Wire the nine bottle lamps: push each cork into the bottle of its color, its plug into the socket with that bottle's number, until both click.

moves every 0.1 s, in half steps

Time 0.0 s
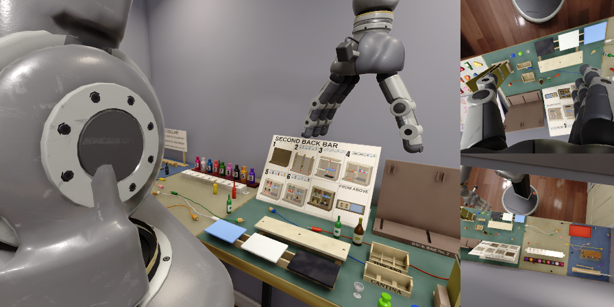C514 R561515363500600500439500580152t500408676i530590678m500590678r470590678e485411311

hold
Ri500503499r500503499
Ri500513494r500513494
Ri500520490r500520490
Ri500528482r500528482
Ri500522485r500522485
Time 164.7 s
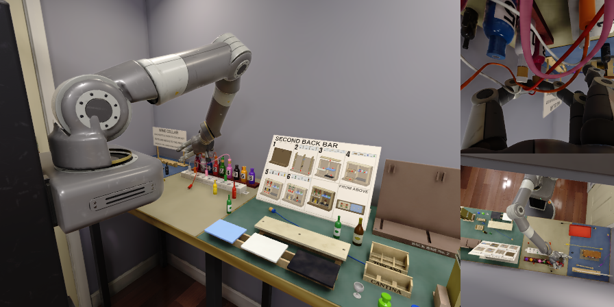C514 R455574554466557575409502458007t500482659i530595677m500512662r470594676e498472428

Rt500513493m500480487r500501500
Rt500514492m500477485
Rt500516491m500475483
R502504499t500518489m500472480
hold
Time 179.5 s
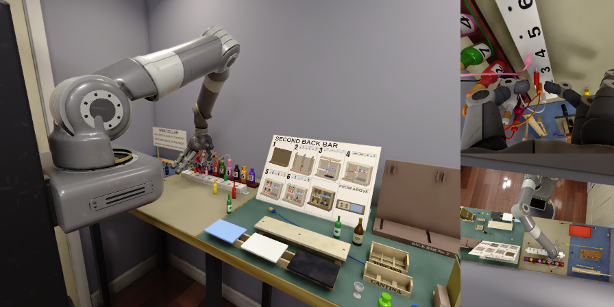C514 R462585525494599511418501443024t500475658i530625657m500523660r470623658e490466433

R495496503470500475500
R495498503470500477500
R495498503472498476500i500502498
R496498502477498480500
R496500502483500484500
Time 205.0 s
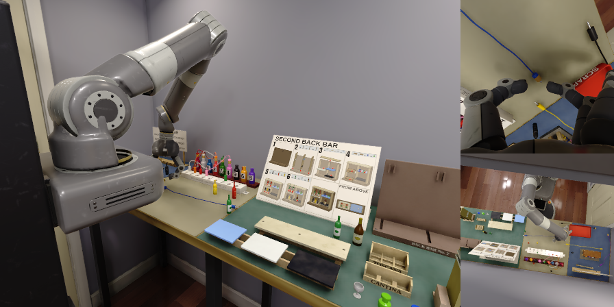C514 R427587492490599495402490486033t500470658i530625656m500527660r470625657e481457434

R501504502491534500500
R500504500492534502500
R500504500491534500500
R500502500491534500500
R500502500492536502500
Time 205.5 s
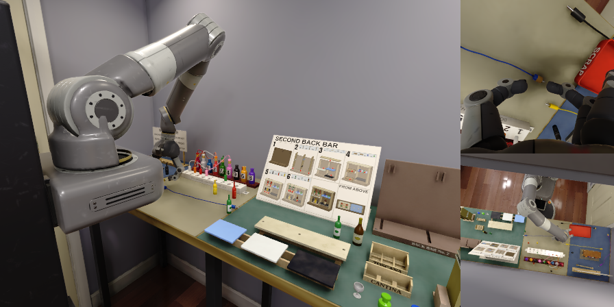C514 R427588492487599490403490520033t500470658i530625656m500527660r470625657e480458436

R502502499493536504500
R502502499491534504500
R500502500491534504500e513514500
R501504502493534504500
R500504500493534504500
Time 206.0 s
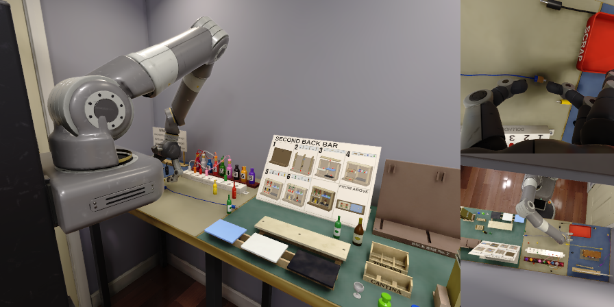C514 R427589492480597488416489552033t500470658i530625656m500527660r470625657e482460435

R500502500492536506500
R500502500492536506500
R502504499494534505500
R502504499495534507500
R502502499495534507500
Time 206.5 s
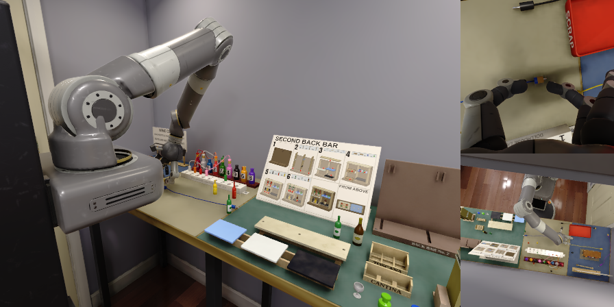C514 R427590492471595490439489579033t500470658i530625656m500527660r470625657e485461434

R502502499495536507500
R500502500497536508500
R500502500497534508500
R502502499497534508500
R502504499498536510500
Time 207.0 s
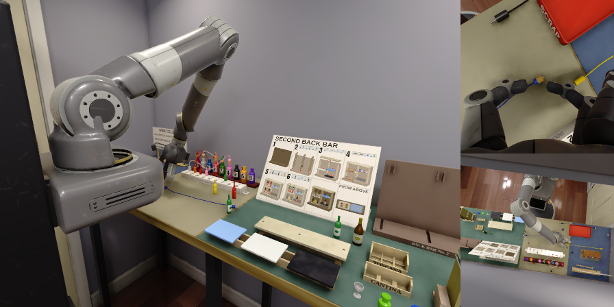C514 R427591493462592499470489595033t500470658i530625656m500527660r470625657e490461430

R500504500498536510500
R500502500498534510500
R500502500500534509500
R502504499500536509500
R501502497500534509500
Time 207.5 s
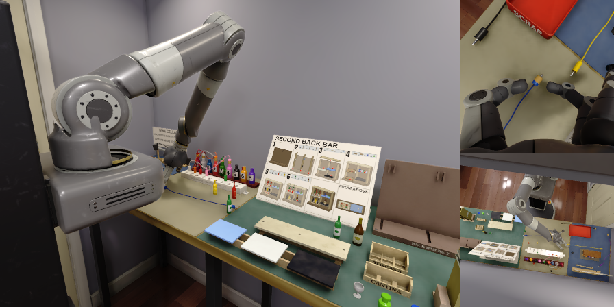C514 R427592493456589512505489599033t500470658i530625656m500527660r470625657e493460426

R502502499502534508500
R500504500503536510500
R499504498503536510500
R501502497503534510500
R502502499504534507500
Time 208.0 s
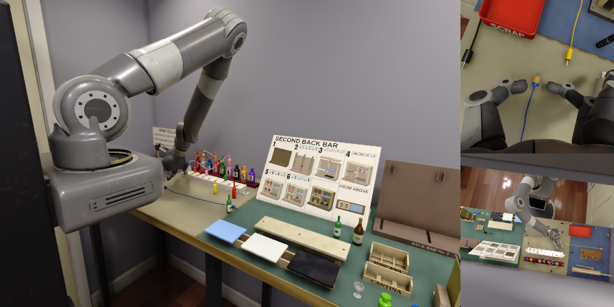C514 R427592493455584529539489591033t500470658i530625656m500527660r470625657e495458422

R500504500504534507500
R497504499506534508500
R500504500505530506500
R502504499503522505500
R499504498502514504500
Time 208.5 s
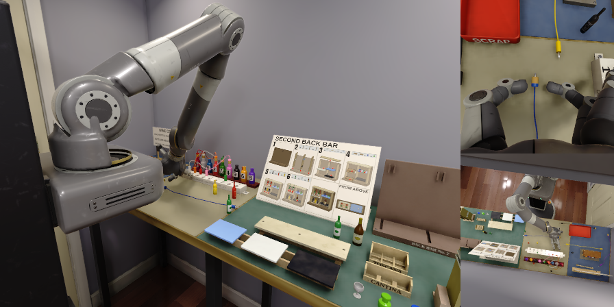C514 R427593493460581544563489577033t500470658i530625656m500527660r470625657e493456423

hold
R500500500
R500500500
hold
R498506501t500505500m500496501
R496518502499496498500
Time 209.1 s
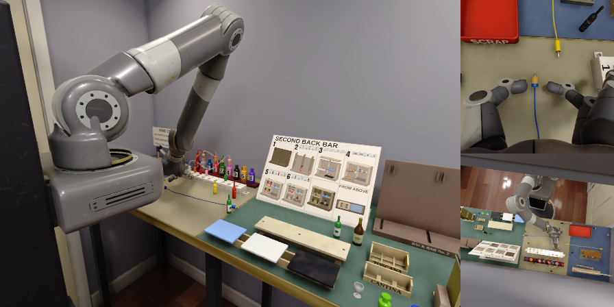C514 R427594493460580544564489576032t500471658i530625656m500527660r470625657e493456423

R496526502499494498500t500505500m500495500
R499524503t500504500m500495500
R500518500m500495500
R499508498t500503500m500495500
R500504500t500502500m500495500
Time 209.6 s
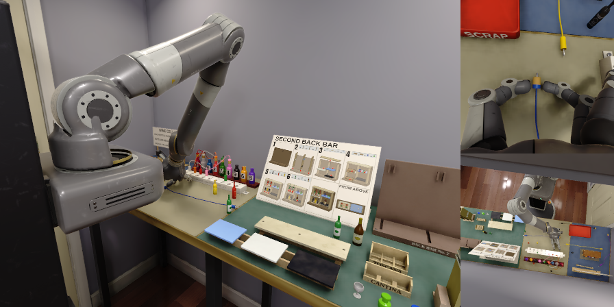C514 R426599494460581543562489578020t500477658i530625656m500520660r470625657e493460426

Rt500503501m500495500
Rm500495500
Rt500503501m500495500
Rt500504500m500495500
Rt500504500m500499500
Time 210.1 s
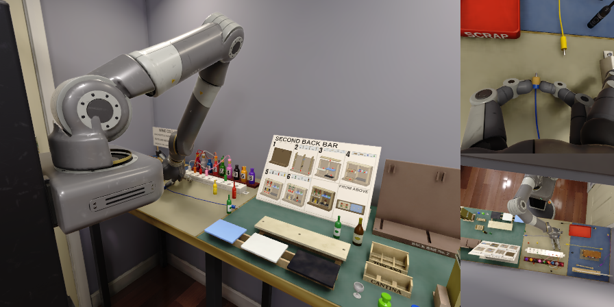C514 R426599494460581543562489578010t500480658i530625656m500513661r470625657e493460426

Rt500502499i500498501m500495497r500499501
Rt500507496i500493506m500486491r500493506
Rt500512492i500493506m500477484
Rt500514492i500492506m500476484r500493506
Rt500515492i500492506m500475484r500492506
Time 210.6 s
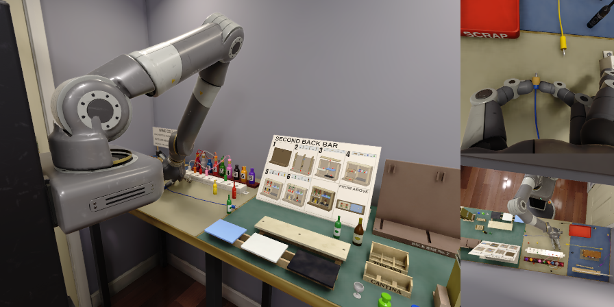C514 R426599494460581543562489578008t500481657i530618662m500512660r470621660e493460427

Ri500492506
Rt500515491i500492505r500492506
R500490500500498500500i500492505m500475483r500492506
R498470501i500492505
R488450504496492497500i500492505r500492505
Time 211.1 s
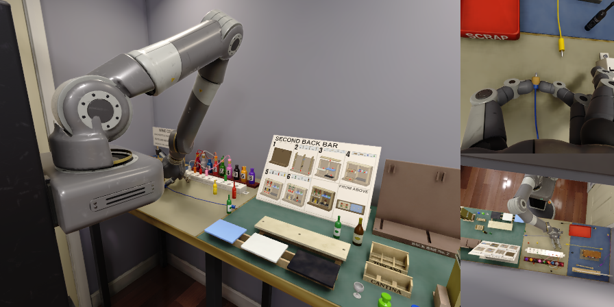C514 R426596494460581543561488578008t500481658i530606670m500512661r470613666e492457425

R479436506493486495500t500512493i500492505m500480487r500492505
R464434514493478490500t500509495i500491504m500485491r500492505
R456442515491470487500t500508496i500493503m500486492r500492505
R452446515490466485500t500510495m500483490r500492505e444462508
R451448518492466484500t500512494i500498501m500481488r500493503
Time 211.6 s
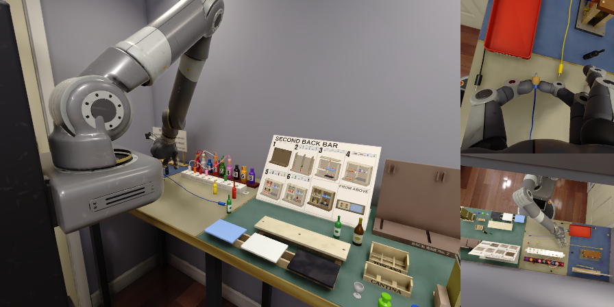C514 R416580497461588528540489591008t500481658i530595676m500512661r470602673e478443424

R453450517494468483500t500510495i500498501m500484490r500495502
R452448515494468483500t500507496i500498501m500488493r500497501
R452448515494466483500r500496501
R453450517496466484500t500508495i500501500m500486491r500497501
R453452517498468483500t500507496i500501500m500487492
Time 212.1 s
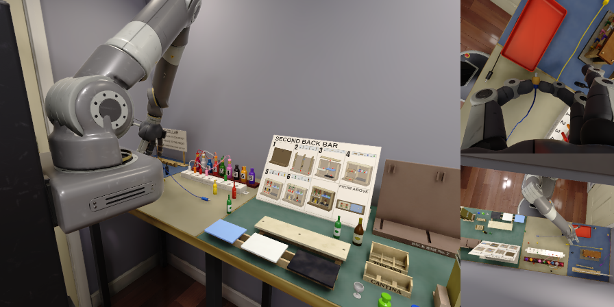C514 R403566501469594512508490599008t500481658i530593677m500512661r470594676e463437427

R452450515500468482500m500488493
R452448515500468482500
R454450514500468482500
R454452516503466483500m500487492r500501500
R454452516504466482500m500488493
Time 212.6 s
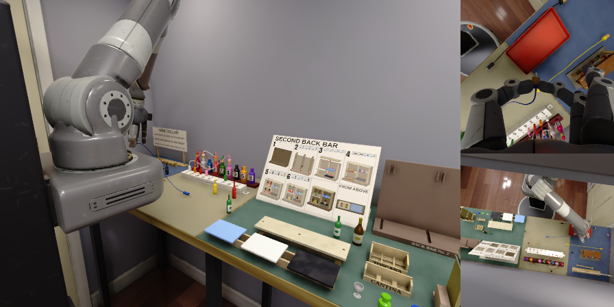C514 R391552505483598505475491596008t500481658i530594677m500512661r470594676e449435430

R469458513504468482500t500508495m500486491
R487466513507468483500t500509495m500485491
R511480512508468485500t500508496i500499500m500487492r500499500
R534492510508468485500t500508495m500486491
R551500508508468485500t500510495i500500499m500483490
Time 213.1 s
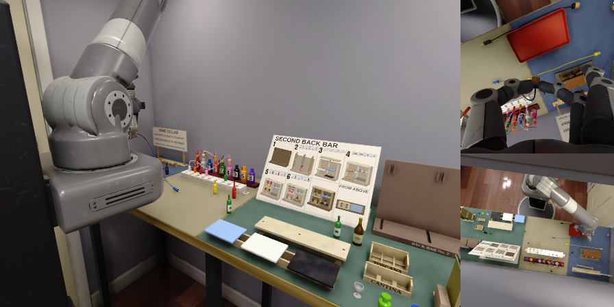C514 R390544509497600508444492583008t500481658i530593677m500512661r470594676e443433429

R564504508511468486500t500512493m500481488
R569508508512468487500t500513492m500479486r500501500
R571508507512468487500t500515491i500501500m500477484
R571508507513468487500m500475483
R569508508514468488500e530488476
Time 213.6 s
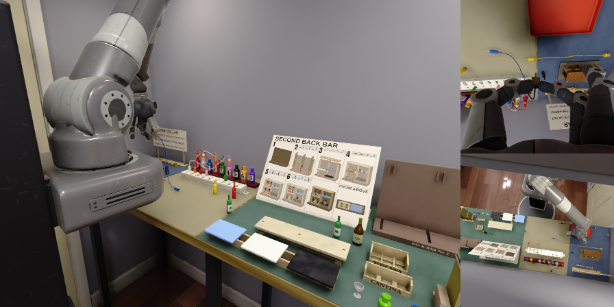C514 R409546512506598520421492560008t500481658i530595676m500512661r470595676e448429424

R569508508514466488500
R569508508515468490500
R566508507516468492500
R568506506516468492500
R571506507517468494500
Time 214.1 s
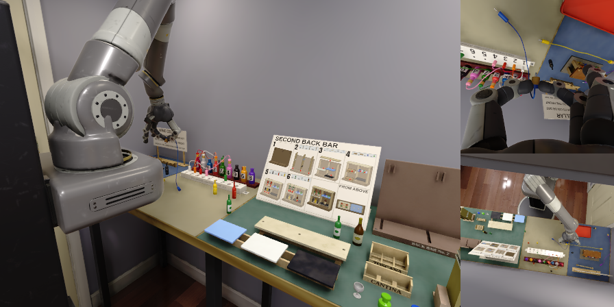C514 R428548514505593536405494531007t500481658i530595676m500512661r470595676e457426416

R571508507516468496500
R569508508516468496500
R569508508519468497500
R570510510520468499500
R569512512520468499500
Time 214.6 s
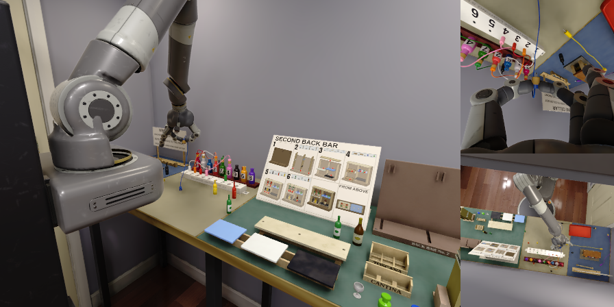C514 R447550517494586551400494499007t500481658i530595676m500512661r470595676e471428409

R569516521522470500500
R568522528528474502500
R566526538530480503500
R563532545533482503500
R556538550533484503500
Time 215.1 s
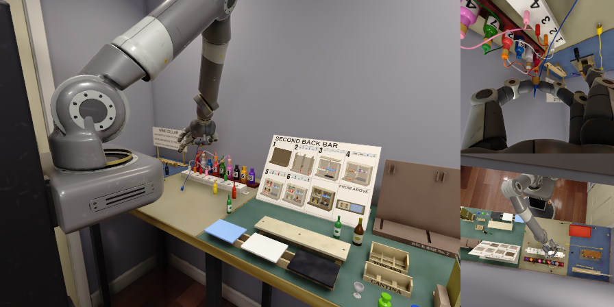C514 R463556525481573566403497476007t500481658i530595676m500512661r470595676e490440409

R553540552531486504500e555576528
R539542552525488505500e559586524
R523544546518494504500e538576530
R502540539510498502500e516556532
R491532531e502538530
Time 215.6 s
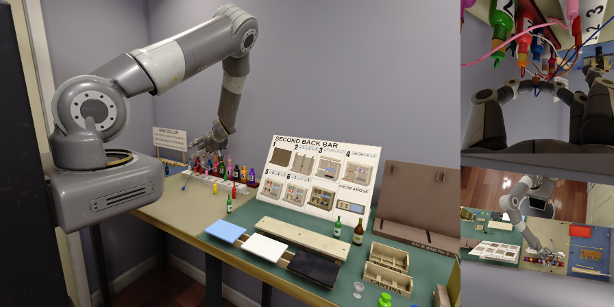C514 R473568539470555578407500464007t500481658i530595676m500512661r470595676e501460416

R494520519t500517490m500474482e496518522
Rt500515492i500499500m500477485r500499500e496506511
R498500501500500500500t500512494i500497501m500482489r500496501
Rt500509495i500497501m500486492
Ri500499501r500499501
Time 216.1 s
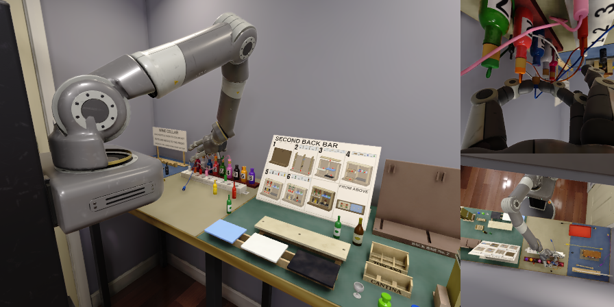C514 R472570542470554578407500464007t500481658i530592677m500512661r470591677e501462419

Ri500501500r500502500
R500506500
R500516500
R500518500498500501500
R502512499
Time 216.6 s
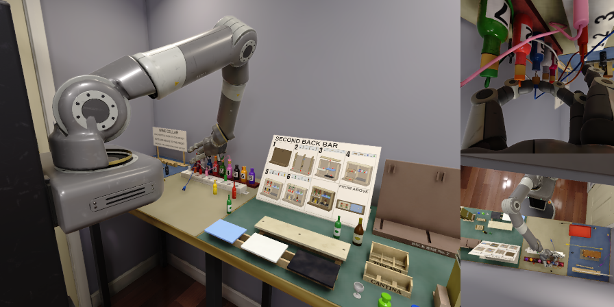C514 R472573542470555578407500464007t500481658i530593677m500512661r470594677e501464420

R502506499
R500506500
R500508500
R500508500
Rt500510495i500502499m500484491r500501499
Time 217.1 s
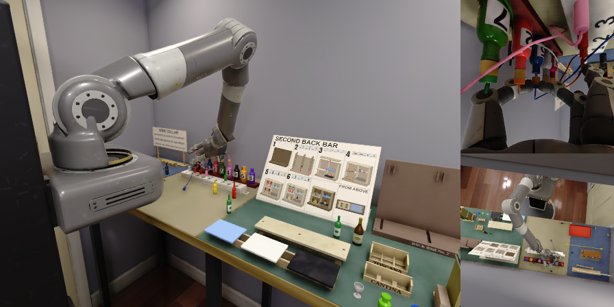C514 R472575542470555578407500464007t500481658i530593677m500512661r470594677e501465420

Rt500511494m500481489
Rt500513493m500479487
Rt500515492m500477485
Rt500517490m500474482
Rm500473482
R499506498
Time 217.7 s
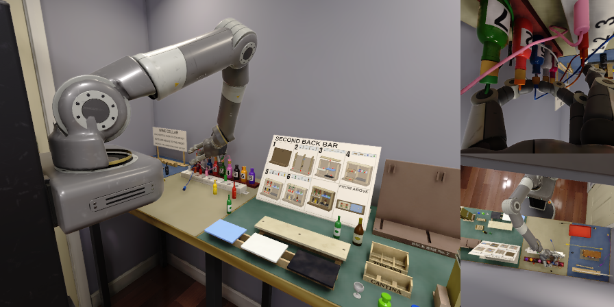C514 R472575542470555578407500464007t500481659i530595676m500512661r470595676e501465421

R499510498m500473481
R499514498
R501516497
R500514500
R500510500
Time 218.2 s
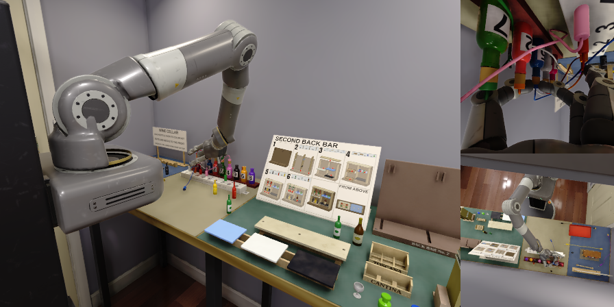C514 R472576542470555578407500464007t500481659i530595676m500512661r470595676e502466421

hold
hold
R501502502500500500500
hold
hold
hold
R500500500
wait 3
Rt500518489
Rt500514491i500505497m500479485r500506498
Rt500505496i500517491m500493493r500518490
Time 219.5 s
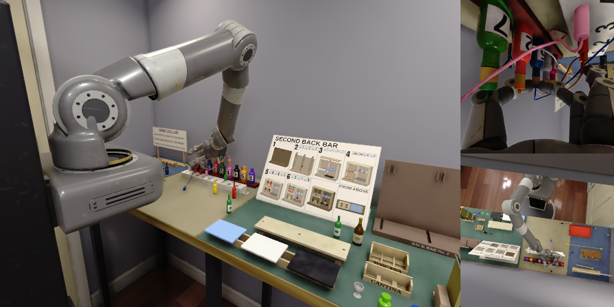C514 R472576542470555578407500464007t500481659i530596676m500512661r470596676e502466421

Rt500496500i500522487m500507498r500522487
Rt500495500i500521486m500510499r500521486
Rt500494501i500515488m500511500r500515488
Rt500495500i500510492m500506501r500509492
Rt500496499
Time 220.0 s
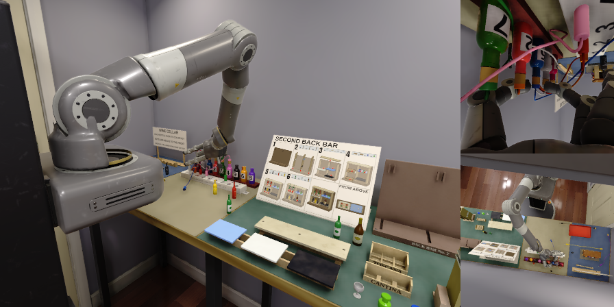C514 R472576542470555578407500464023t500476658i530624658m500522660r470620661e502466421

Rr500505496
Rm500499500
hold
R500504500t500500501
R499508498
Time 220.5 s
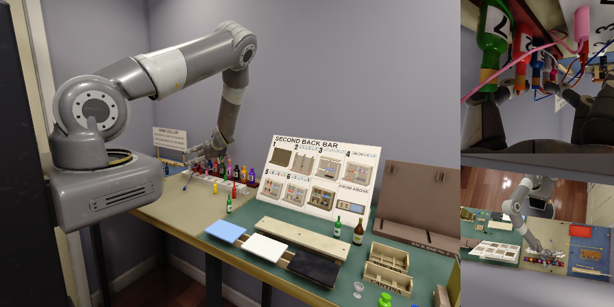C514 R472577542470555578407500464024t500474658i530625657m500521660r470623658e502466421

R499506498t500501501
Rt500502500
R500500500t500502500
Rt500502500
Rt500501500m500501500
R501482497
R502460495498500501500
